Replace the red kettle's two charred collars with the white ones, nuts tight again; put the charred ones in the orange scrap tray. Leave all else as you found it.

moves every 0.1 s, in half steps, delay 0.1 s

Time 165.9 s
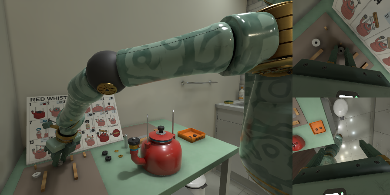C507 R625486458499600502585500553110e694435431 L411581375460590518540500592022e480495324

L504460499
L520436502500496500500
L542424505500490500500e493448452
L566424508500484500500
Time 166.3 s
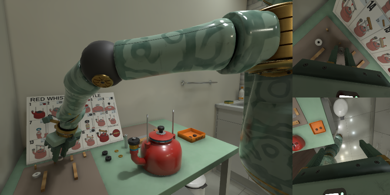C507 R625486458499600502585500553110e694434431 L414572375459590517538500592022e478486317

L583430511500482500500
L590436511497480499500
L592438512497480499500
L592438512499480498500
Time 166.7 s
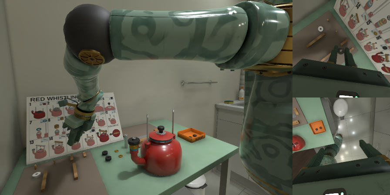C507 R625486458499600502585500553110e694434431 L431557377457590512526500597022e479478309

L592438512499478498500
L594438512497478499500
L595440514497480499500
L593438514497480499500
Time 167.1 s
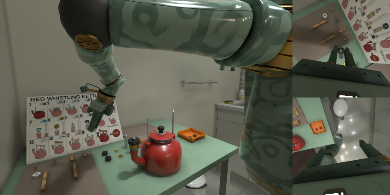C507 R625486458499600502585500553110e694434431 L450545380456590506512500599022e479472309

L592438512497478499500e505460534
L592438512497478499500e507456540
L594440512499478498500e510454543
L597444513499480498500
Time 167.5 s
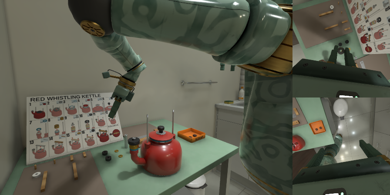C507 R625486458499600502585500553110e694434431 L469532383456590499496500600022e480463315

L599450512498480501500
L605462514497478499500
L608472516497478499500
L610482515497478499500
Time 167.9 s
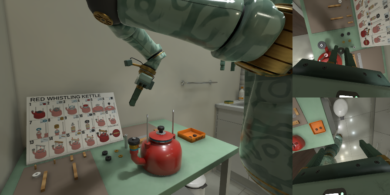C507 R625486458499600502585500553110e694434431 L487523385456590493483499599022e483457324

L610488515499480498500
L612492514499480498500e536482585
L612492516499480498500
L611498517500480500500
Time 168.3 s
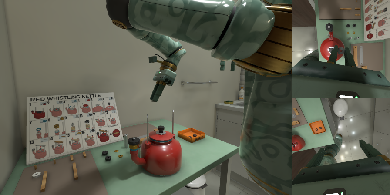C507 R625486458499600502585500553110e694434431 L513520389458590486467500594022e491452346

L601506514499480498500
L572520508499486498500
L539528504
L517522501499498498500
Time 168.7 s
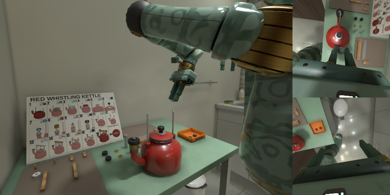C507 R625486458499600502585500553110e694434431 L531522392460590481456500590022e497456359

L506508500
hold
hold
hold
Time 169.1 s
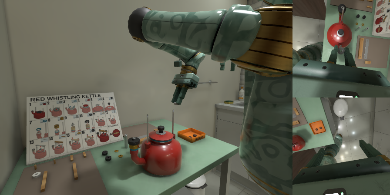C507 R625486458499600502585500553110e694435431 L532524392461590481456500590022e498457360

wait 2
L494502496
L487508494
L482516491
L482522491
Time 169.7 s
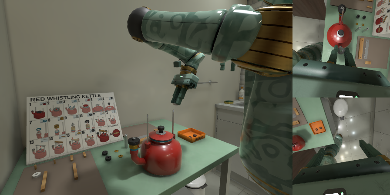C507 R625486458499600502585500553110e694435431 L530525391461590480456500590022e496458358

L488518495
L495514497
L500510500
L502508499
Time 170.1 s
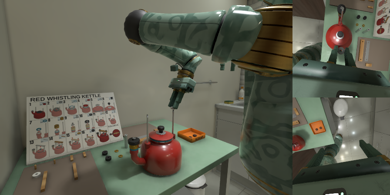C507 R625486458499600502585500553110e694435431 L528529390461590480456500590022e495460358

hold
L499502498
hold
hold
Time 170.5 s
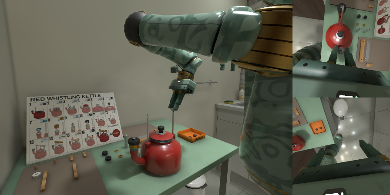C507 R625486458499600502585500553110e694435431 L528530390461590480456500590022e495460358

L502512499
L502530499
L500550500
L500564500
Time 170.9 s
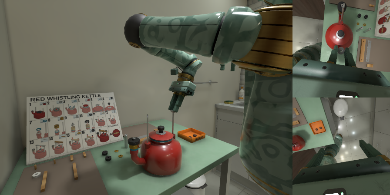C507 R625486458499600502585500553110e694435431 L528534390461590480456500590022e495464359

L500570500
L500570500
L499564498
L501558497
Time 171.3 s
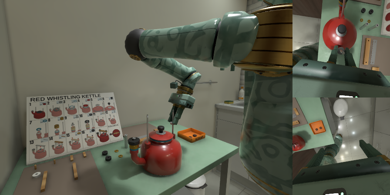C507 R625486458499600502585500553110e694435431 L528549390461590480456500590022e495474362

L502540499
L502526499
L500510500
hold
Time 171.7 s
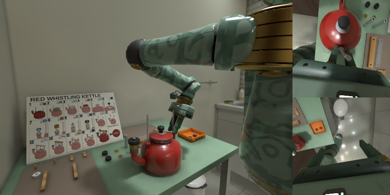C507 R625486458499600502585500553110e694435431 L528557390461590480456500590022e495479363

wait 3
L499502498
hold
L500500500
hold
